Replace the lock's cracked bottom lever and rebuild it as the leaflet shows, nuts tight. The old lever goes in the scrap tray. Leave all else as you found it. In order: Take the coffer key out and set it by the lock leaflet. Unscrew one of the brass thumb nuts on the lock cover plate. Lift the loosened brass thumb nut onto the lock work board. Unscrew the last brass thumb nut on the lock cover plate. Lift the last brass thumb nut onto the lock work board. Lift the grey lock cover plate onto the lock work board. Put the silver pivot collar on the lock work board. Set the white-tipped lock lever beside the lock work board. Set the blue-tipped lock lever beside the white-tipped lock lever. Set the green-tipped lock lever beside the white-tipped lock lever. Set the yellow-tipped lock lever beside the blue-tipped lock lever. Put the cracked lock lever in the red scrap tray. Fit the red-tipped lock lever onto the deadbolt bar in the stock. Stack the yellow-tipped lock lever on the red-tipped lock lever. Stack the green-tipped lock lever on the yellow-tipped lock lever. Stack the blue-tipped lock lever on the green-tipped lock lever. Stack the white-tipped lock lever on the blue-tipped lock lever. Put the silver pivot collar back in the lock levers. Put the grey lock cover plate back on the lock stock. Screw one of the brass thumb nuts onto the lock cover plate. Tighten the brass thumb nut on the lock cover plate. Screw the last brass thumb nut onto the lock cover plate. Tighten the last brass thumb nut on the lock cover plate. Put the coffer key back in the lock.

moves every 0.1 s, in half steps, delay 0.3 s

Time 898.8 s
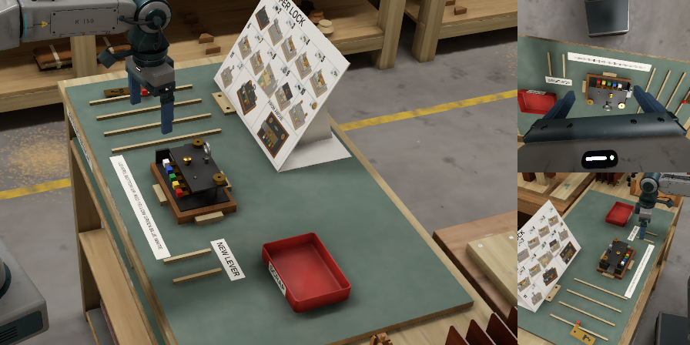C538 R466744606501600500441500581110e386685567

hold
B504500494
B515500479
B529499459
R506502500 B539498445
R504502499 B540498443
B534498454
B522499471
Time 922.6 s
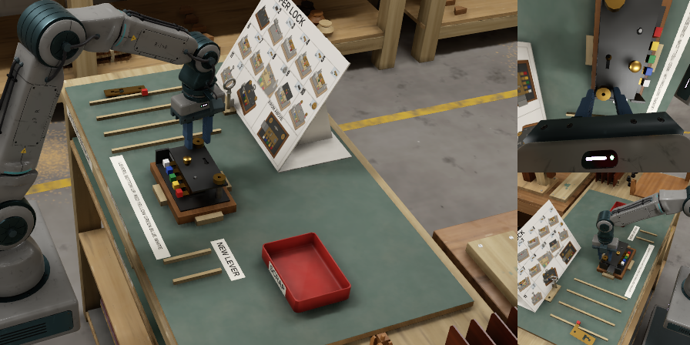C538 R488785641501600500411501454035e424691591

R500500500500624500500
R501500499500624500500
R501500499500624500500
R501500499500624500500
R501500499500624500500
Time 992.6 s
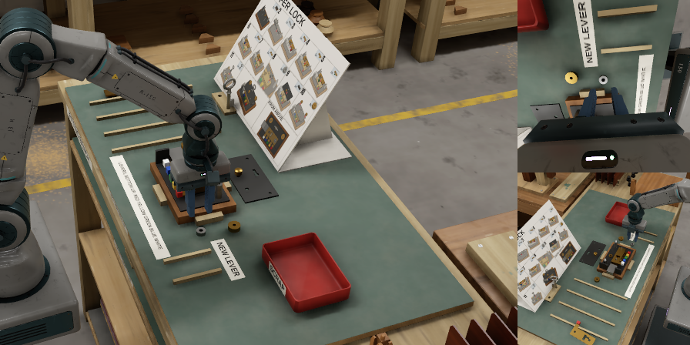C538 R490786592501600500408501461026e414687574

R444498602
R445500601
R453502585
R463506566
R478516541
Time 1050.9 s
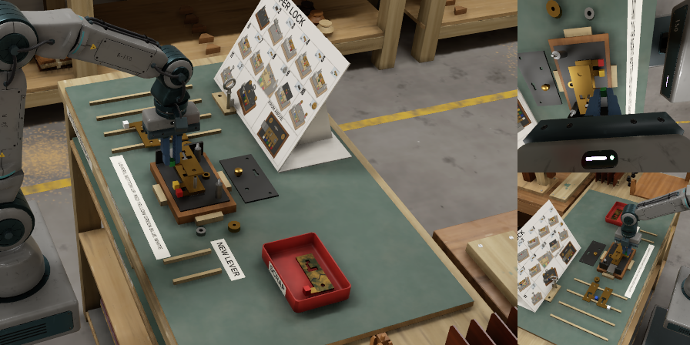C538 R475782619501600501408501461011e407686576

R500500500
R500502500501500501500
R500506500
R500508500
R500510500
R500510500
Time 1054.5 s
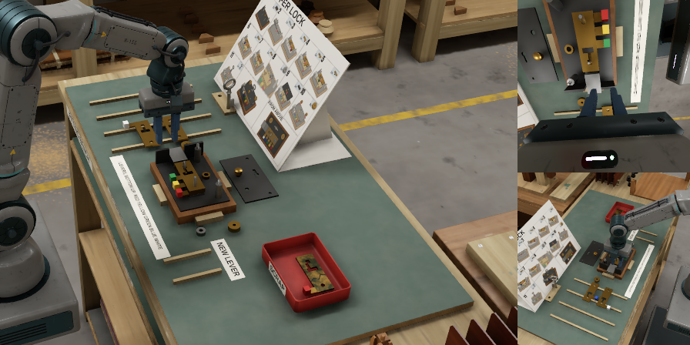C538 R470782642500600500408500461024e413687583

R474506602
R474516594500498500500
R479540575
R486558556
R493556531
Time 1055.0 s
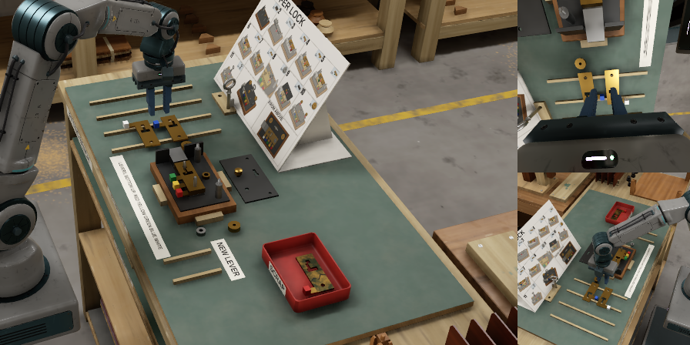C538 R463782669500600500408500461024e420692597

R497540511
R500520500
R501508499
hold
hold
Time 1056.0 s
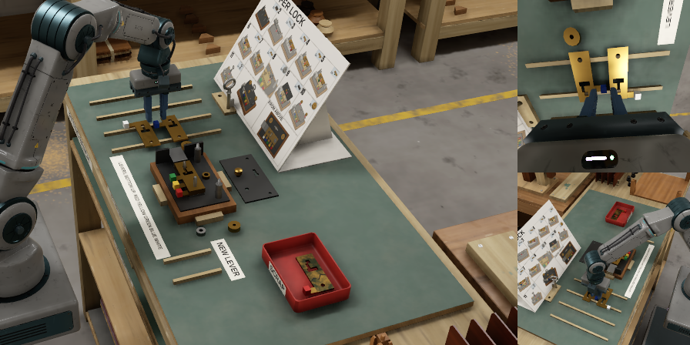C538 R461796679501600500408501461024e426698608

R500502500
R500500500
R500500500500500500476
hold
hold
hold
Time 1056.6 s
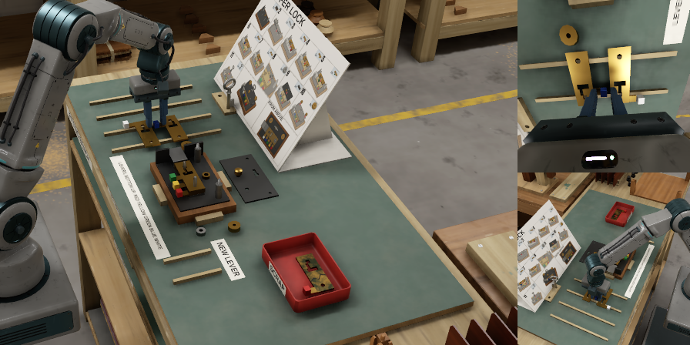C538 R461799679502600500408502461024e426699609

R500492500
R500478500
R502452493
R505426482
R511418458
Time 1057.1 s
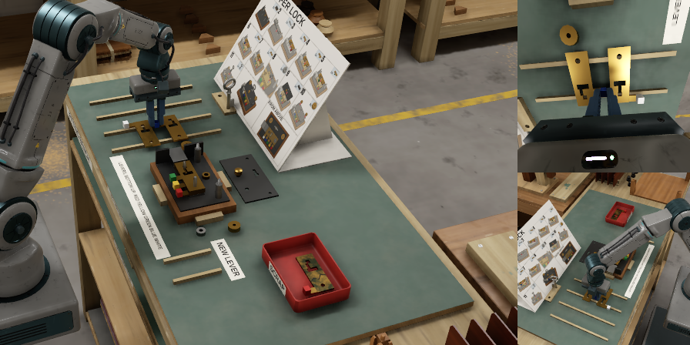C538 R461798680502600500408501461011e426699609

R516430429
R523454406
R525478394
R527494389
R527500387
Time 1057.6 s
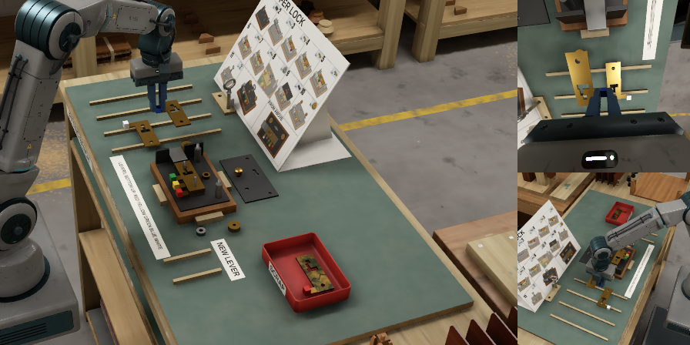C538 R463782669502600501408502461011e421693599

R527498389
R527498389
R525500399499500501500
R521500416
R514506441
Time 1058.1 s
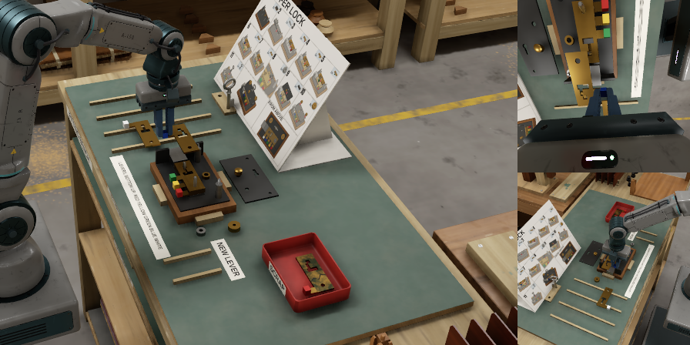C538 R470780640501600501408502461011e412687584

R507514466
R504516483
hold
hold
hold
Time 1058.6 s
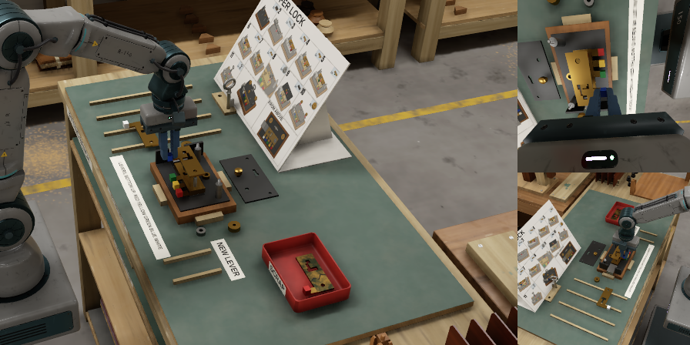C538 R473782624501600500408501461011e408686578

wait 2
R501502501499502499500
R500506503
R500508503497500500500
R500510500
R500510500
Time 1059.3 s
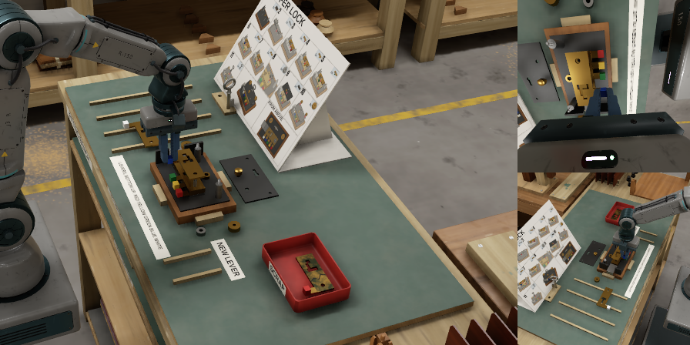C538 R473783624501600500408501461011e408686578

R500510500
R500510500
R500512500
R500512500
R500510500
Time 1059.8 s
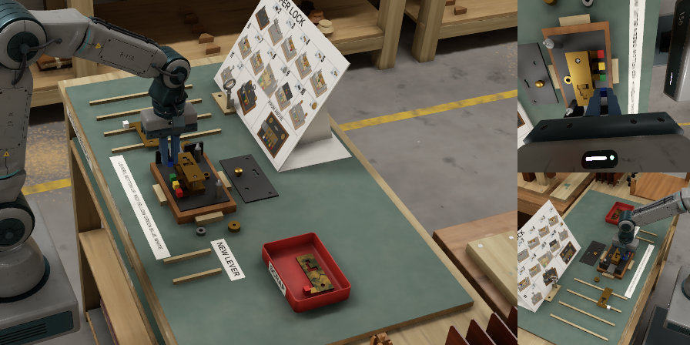C538 R473785624501600498408500462011e410686579

R501510501
R501510501
R501512501
R500510503
R500506503
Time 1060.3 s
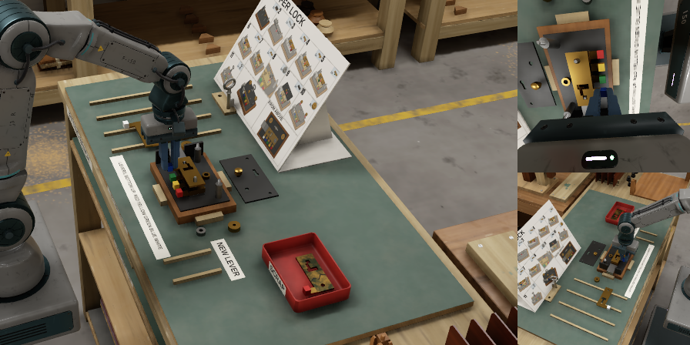C538 R473788624501600498408500462011e411686580

R500500500
hold
hold
hold
hold
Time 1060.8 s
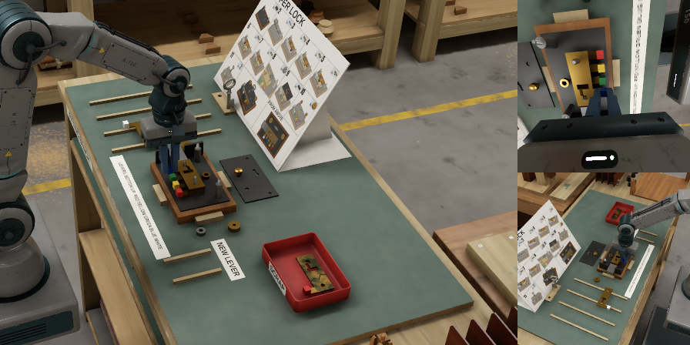C538 R473790624501600498408500462011e412687580

hold
R501500501500500500513
hold
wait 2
R500498500
R500488500
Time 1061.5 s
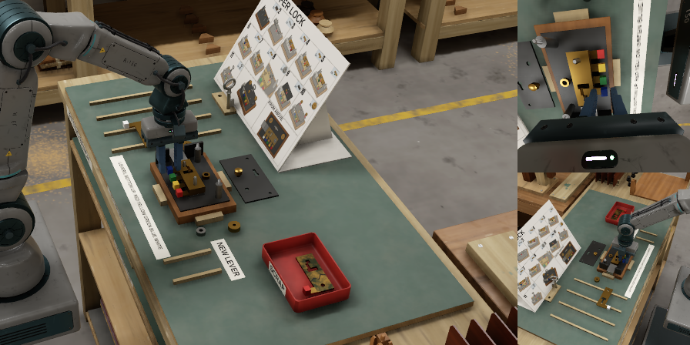C538 R474790624501600498408500462024e412687580

R499474501
R492462510
R485458525
R474470545
R463486563
R454498580501500501500
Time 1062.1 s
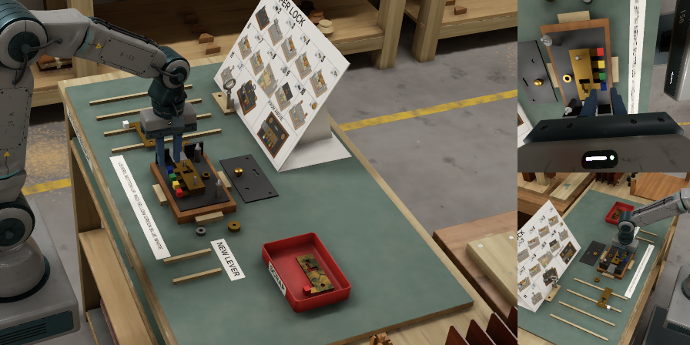C538 R473784625501600499408501461024e410686579

R447500591
R443500595
R444500596
R444500596501498501500
R443502595
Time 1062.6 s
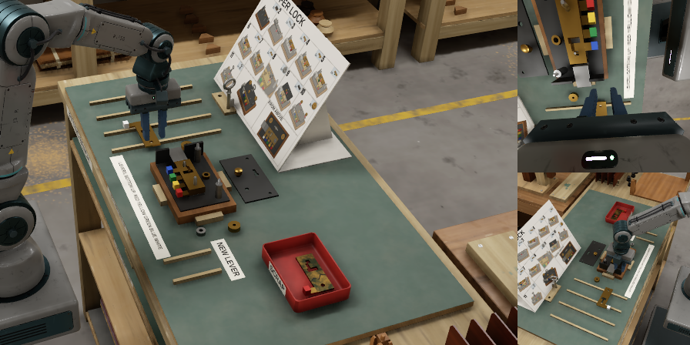C538 R462782644501600499408500462024e410687582

R444506591
R449514584
R461538567
R471558551
R483558529
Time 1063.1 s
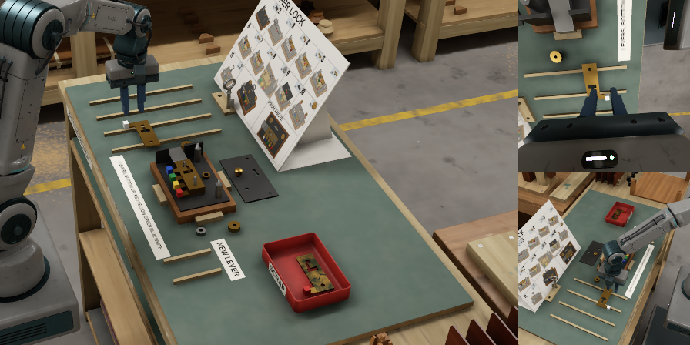C538 R448782669500600499408500461024e414690593

R494542511
R500522500
hold
hold
hold
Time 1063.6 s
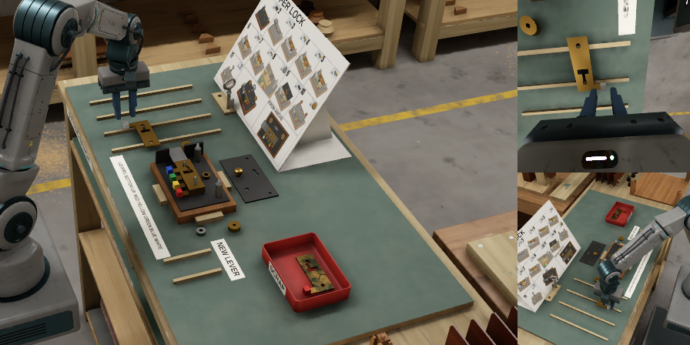C538 R443794678500600499408500461024e419694604

R500512500501500499500
R500524500
R500524497
R501514499
R500506500
hold
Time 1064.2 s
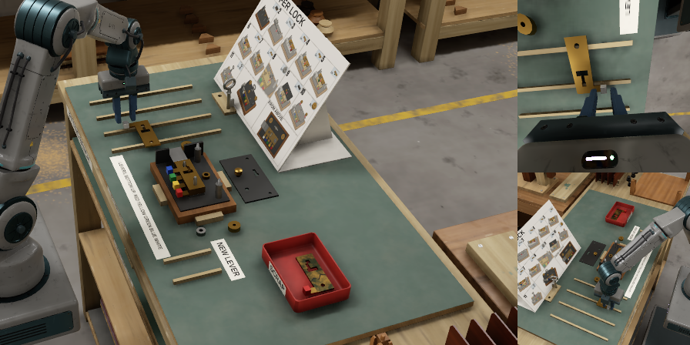C538 R443797678501600500408501461024e419695605

hold
R500500500501500499476
hold
hold
hold
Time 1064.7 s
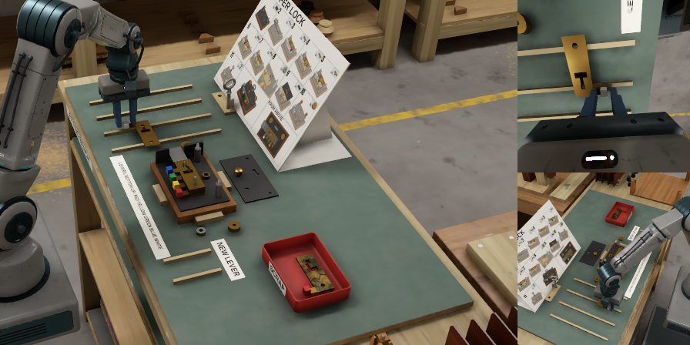C538 R443799678501600500408501461024e420695606

R500498500
R501486499
R500468497
R506438489
R514418477
R531420451
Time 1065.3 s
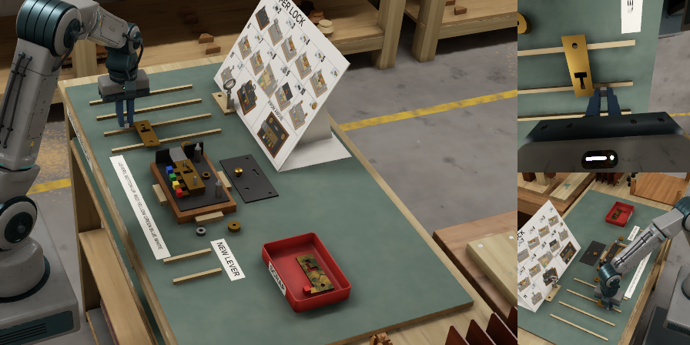C538 R443798678501600501408501461011e419695605

R542440427497500500500
R554468411
R557488405
R560498402
R560498402
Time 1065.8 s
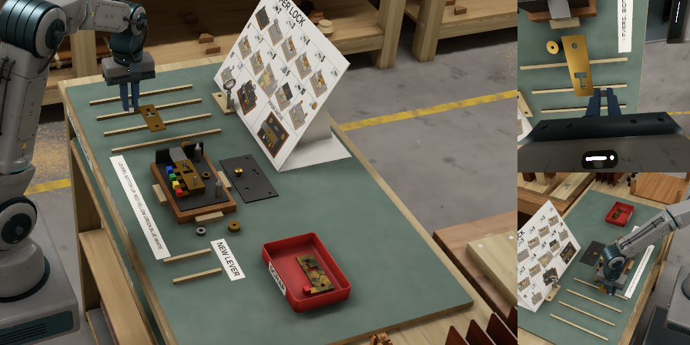C538 R448782669501600501408501461011e414690594

R559500404
R556500407
R548500419
R537502437
R523510460
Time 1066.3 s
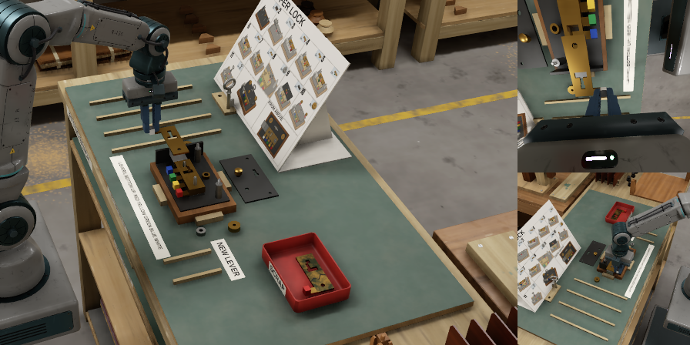C538 R463780644501600500408501461011e409687582

R512518478
R506514492
hold
R500498500500502500500
hold
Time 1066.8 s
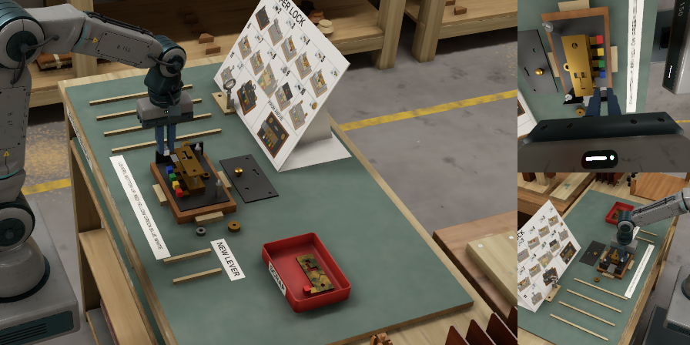C538 R471782629501600500408501461011e409686579

hold
R500500500
R500502500
R501504501500498500500
R501508501
R500510500
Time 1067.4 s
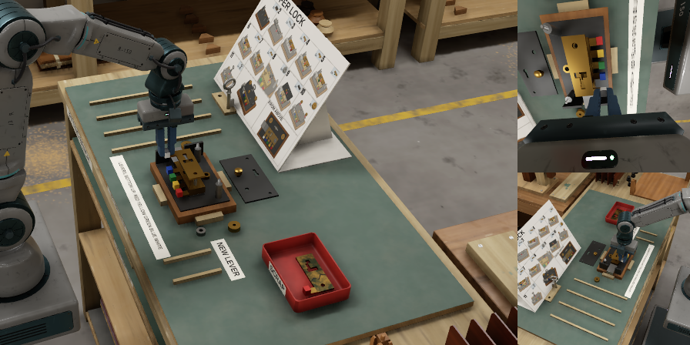C538 R471783629501600500408501462011e409686579

R499510499
R500510500
R501512501
R501510501
R500510500
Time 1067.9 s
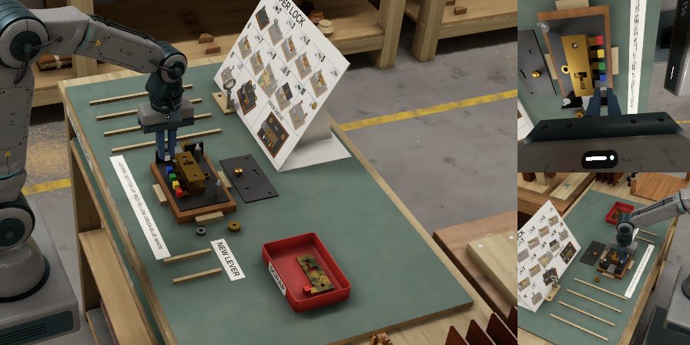C538 R471785629501600500408501461011e410686580

R500510500
R501514501
R501512501
hold
R500500500
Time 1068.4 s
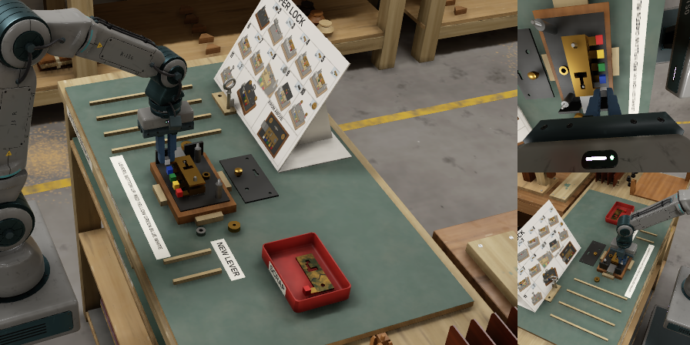C538 R471788629501600500408501461011e411687580

hold
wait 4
R501498501500500500513
R501500501
hold
R499494499
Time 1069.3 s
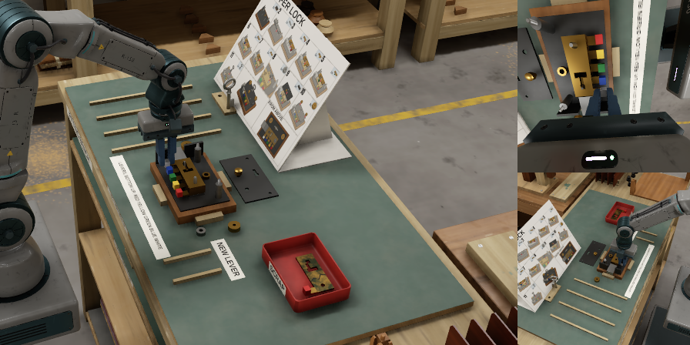C538 R471789629501600500408501461011e412687581

R499480499500500500508
R505466493
R511462482
R519468464
R527484446
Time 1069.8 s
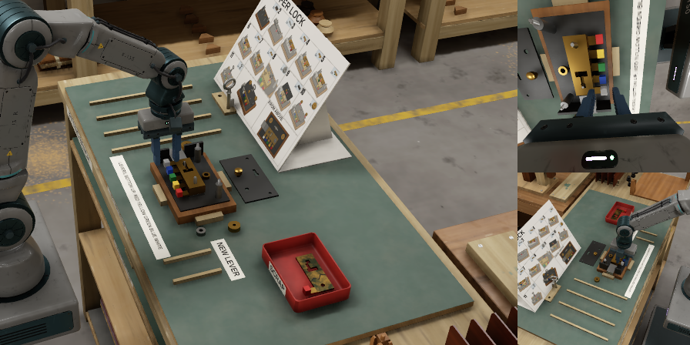C538 R471788629501600500408501461032e411687580

R539496430
R547500415
R550500406
R550502406
R550512409501500501500
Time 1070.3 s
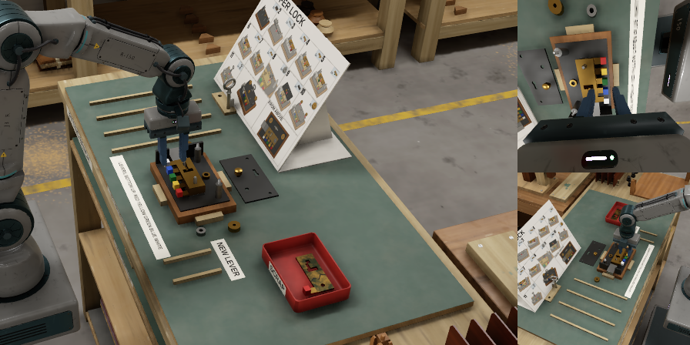C538 R477782619501600500408501461032e408686577

R548528413
R538550428
R526568452
R514568474
R506550489
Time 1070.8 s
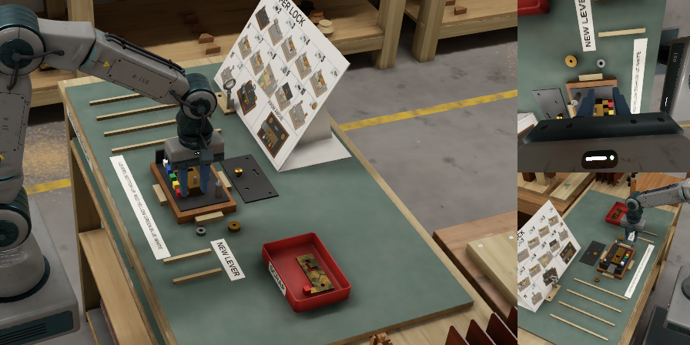C538 R489784595500600501408500461032e413686574

R500526497
R500510500
hold
hold
R500500500
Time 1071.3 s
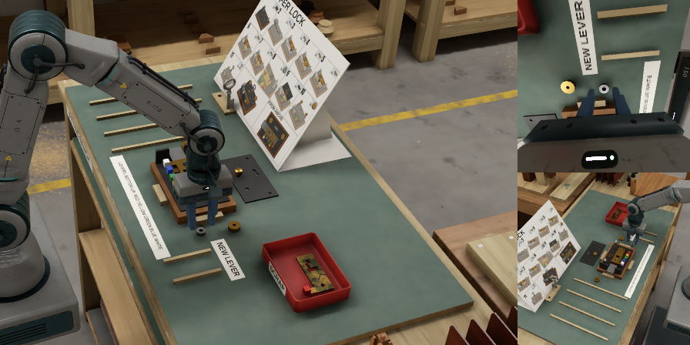C538 R493798587500600500408500461032e422689575

R500510500
R499520499
R497522500
R500516500
R500508500
hold
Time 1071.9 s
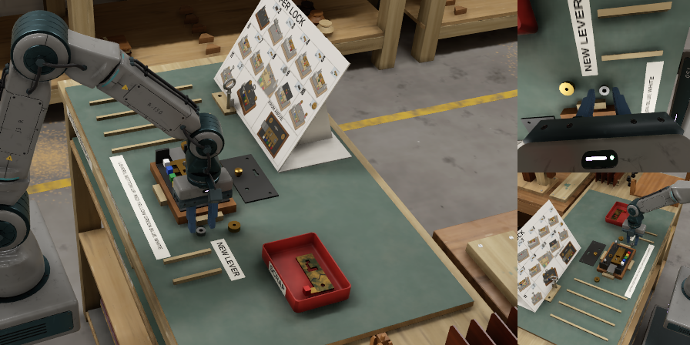C538 R493800587500600500408500461032e423689575

hold
R500498500500500500481
hold
hold
hold
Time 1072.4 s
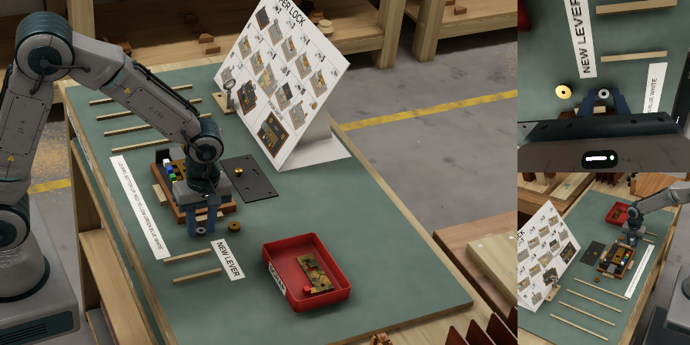C538 R493802587500600500408500461032e424689576

R500498500
R500486500
R500470500500500500490
R500442503
R498422510
R494416529
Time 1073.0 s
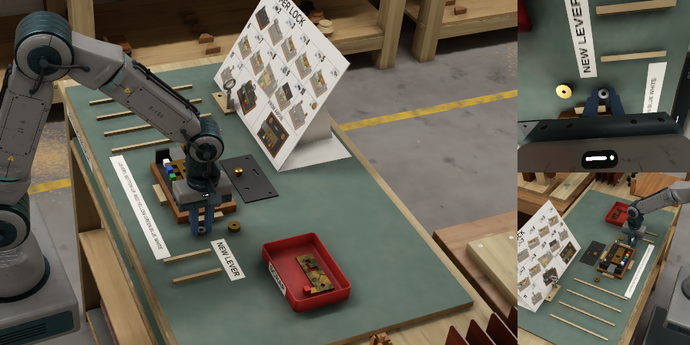C538 R493801587500600500408500461019e424689575

R489428553499500501500
R485456579
R483480591499500499500
R483496586
R485502570500502500500
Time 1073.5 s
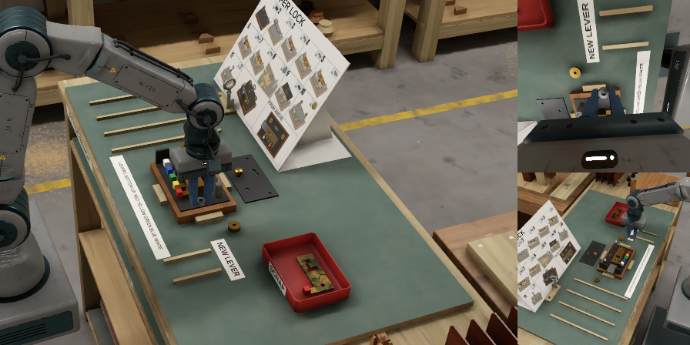C538 R491782595500600500408500461019e414687575

R492510545
R496518525500500500500
R498514510
hold
hold
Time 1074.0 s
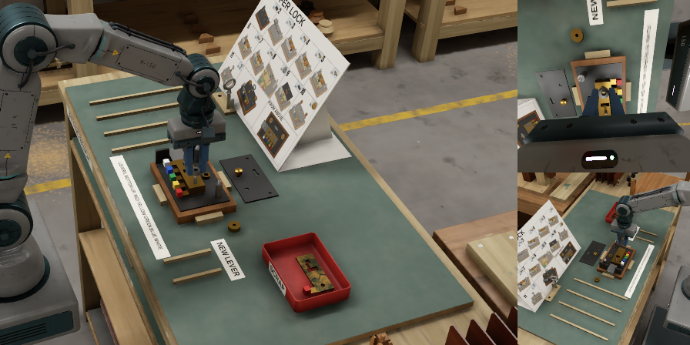C538 R488782612500600499408500462019e415687578

hold
R500502497
R500506497503500500500
R500510497
R501510499
R500510500
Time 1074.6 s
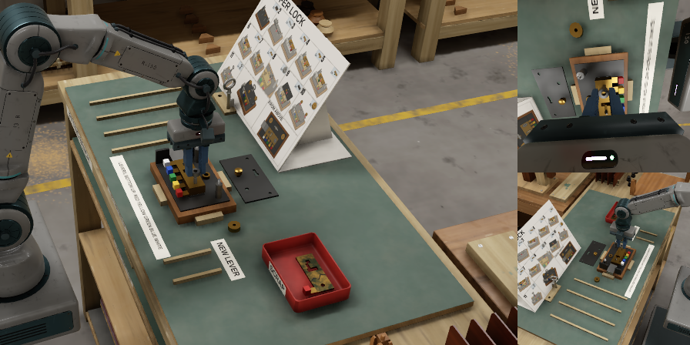C538 R488784613501600499408500462019e416687579

R500510500
R500510500
R500510500
R500510500
R500510500
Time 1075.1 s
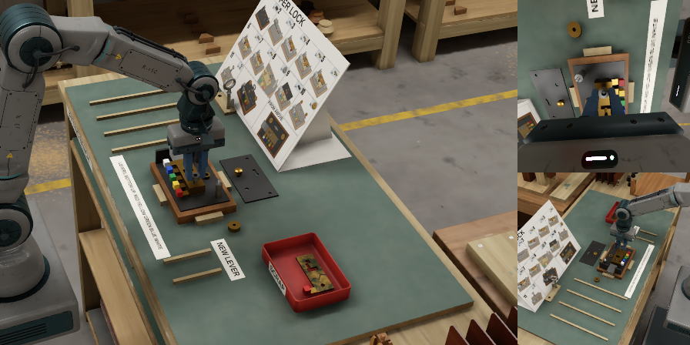C538 R488786613500600500408500462019e417688579

R501508501
R500508500
R500508500
hold
hold
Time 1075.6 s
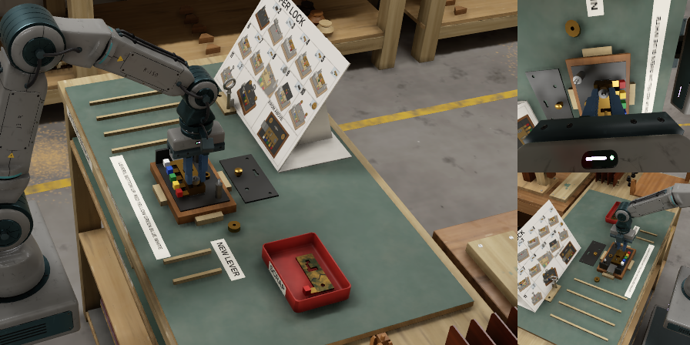C538 R488789613500600500408500462019e418688579

R500500500
hold
hold
hold
R500500500500500500511
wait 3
R500496500
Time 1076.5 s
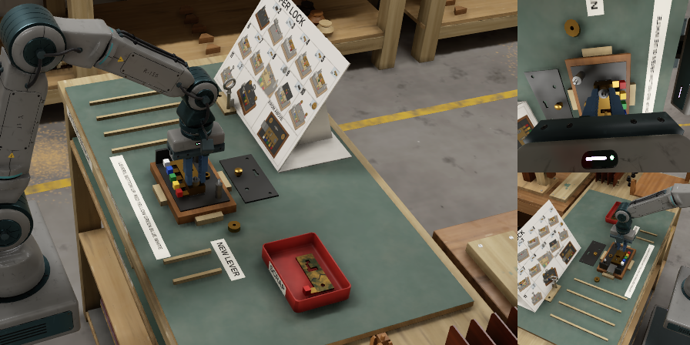C538 R488789613501600500408501462028e418688579

R500486500
R503474503
R507464507500500500503
R518466516
R530478530
R544492546
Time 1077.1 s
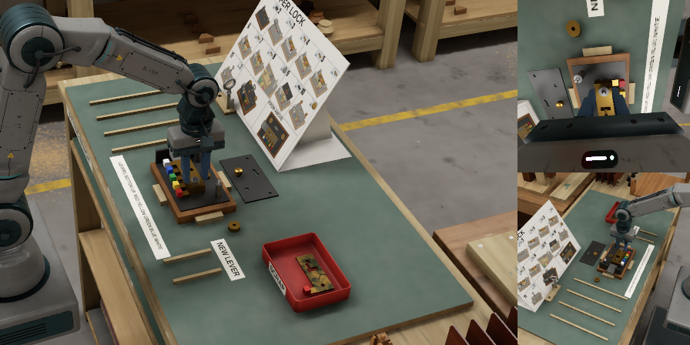C538 R488786614501600500408501462030e417688579

R559500562
R566504570
R566512567500498500500
R558524558
R544546546
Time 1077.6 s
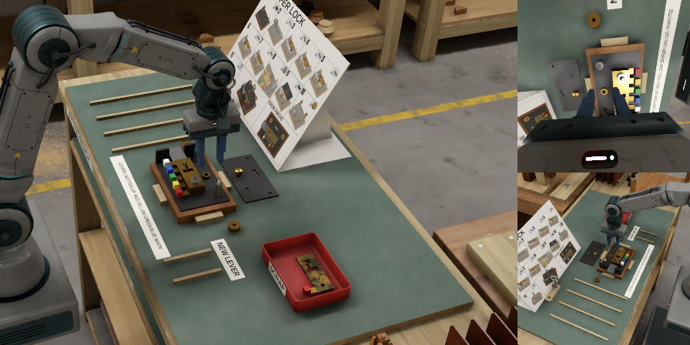C538 R497782622500600500408500462033e425691583

R530558530
R515550513
R504532504
R500514500
hold
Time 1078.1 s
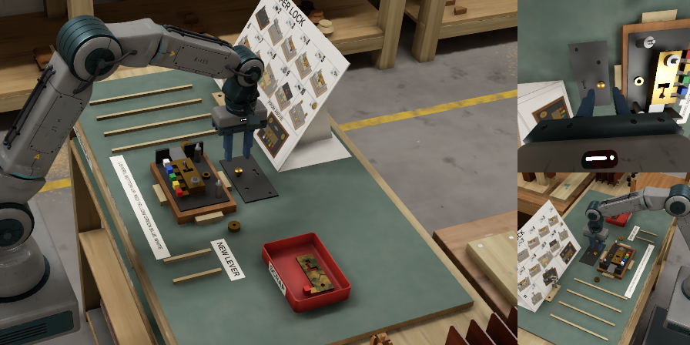C538 R511790636500600500408500461033e441700593

hold
hold
R500520500
R500540500
R500538500
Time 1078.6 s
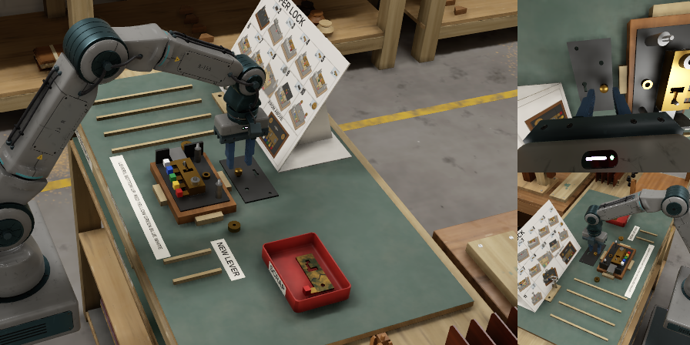C538 R511794636500600500408500461033e442701594

R500522500
hold
hold
hold
R499500499501500499467
